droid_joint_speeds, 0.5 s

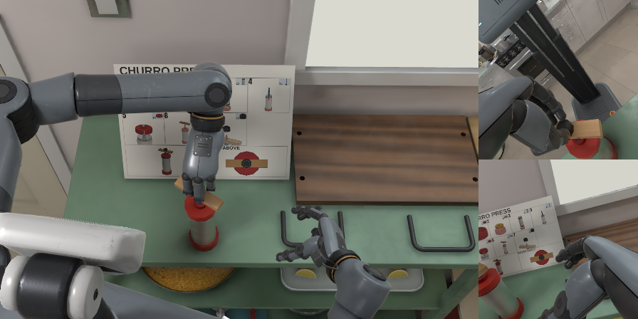R joints -8 75 -39 129 3 -12 111, 444 -147 202, 6 76 -65, 100 -9 -1, 88, tips 17 -5 123, 28 99 125, 6 99 125, -13 40 66. L joints 77 43 -75 92 122 -94 -105, 470 61 249, 0 0 -100, 98 19 0, 14, tips 17 -32 123, 25 -62 124, 6 -64 124, -13 -41 61. Torso joints 780. Base. Camera -59 -193 1223, 52 17 -84, 31 -95 0

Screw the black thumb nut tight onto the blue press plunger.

[0.00, -0.01, 0.00, -0.01, 0.00, 0.01, 0.00, 0.08, 0.000, 0.000, 0.000, 0.000, 0.000, 0.000, 0.000, 0.000, 0.000, 0.000, 0.000, 0.000, -0.14, 0.53, 0.00, 0.51, -0.02, 0.99, 1.22, 0.74, 0.000, 0.010, 0.000, 0.000, -0.011, 0.001, 0.000, -0.007, 0.000, 0.000, 0.002, 0.009, 0.003, 0.000, 0.000, 0.000]
